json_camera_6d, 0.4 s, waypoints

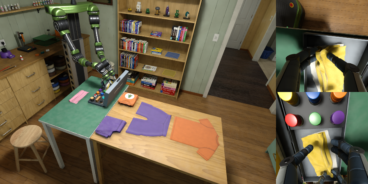R -345 -64 1808, -6 81 59, -95 -22 21, 46, tips 0 -32 146, 12 31 146, -12 31 146. L -317 -126 1963, -6 81 59, 94 24 -23, 22, tips 0 20 145, 12 -19 146, -12 -19 146. Base. Camera 1895, 6 -81 -58
{"right": {"position": [-0.345, -0.064, 1.808], "rotation": [-0.301, 0.545, -0.782, -0.952, -0.222, 0.211], "gripper": 0.046, "thumb": [0.000, -0.032, 0.146], "index": [0.012, 0.031, 0.146], "middle": [-0.012, 0.031, 0.146]}, "left": {"position": [-0.317, -0.126, 1.963], "rotation": [0.330, -0.538, 0.776, 0.942, 0.240, -0.235], "gripper": 0.022, "thumb": [0.000, 0.020, 0.145], "index": [0.012, -0.019, 0.146], "middle": [-0.012, -0.019, 0.146]}, "base": [0.000, 0.000, 0.000]}

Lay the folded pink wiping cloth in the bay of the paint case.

{"right": {"position": [-0.354, -0.082, 1.800], "rotation": [-0.301, 0.545, -0.782, -0.952, -0.223, 0.211], "gripper": 0.046, "thumb": [0.000, -0.032, 0.145], "index": [0.012, 0.031, 0.146], "middle": [-0.012, 0.031, 0.146]}, "left": {"position": [-0.309, -0.166, 1.925], "rotation": [0.330, -0.538, 0.776, 0.942, 0.239, -0.235], "gripper": 0.024, "thumb": [0.000, 0.021, 0.145], "index": [0.012, -0.021, 0.146], "middle": [-0.012, -0.021, 0.146]}, "base": [0.000, 0.000, 0.000]}
